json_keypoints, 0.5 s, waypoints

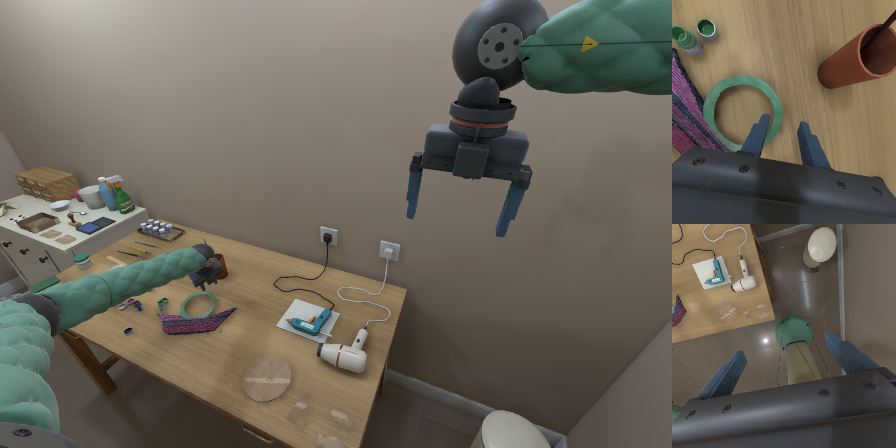R 542 27 703, 0 0 -100, 0 -100 0, 110. L 745 848 85, 20 30 -93, 92 -37 8, 40. Camera 146 42 917, 78 33 -53, 39 -92 0
{"right": {"points": [542.1, 26.8, 823.1, 542.0, 91.6, 703.0, 541.9, -38.4, 703.2]}, "left": {"points": [720.0, 812.2, 197.3, 772.2, 837.1, 87.9, 716.8, 859.4, 83.0]}}

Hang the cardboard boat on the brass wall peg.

{"right": {"points": [543.0, 26.7, 822.8, 542.7, 91.4, 702.6, 542.7, -38.6, 702.9]}, "left": {"points": [716.3, 814.8, 133.1, 766.9, 834.4, 22.0, 711.6, 856.7, 16.8]}}
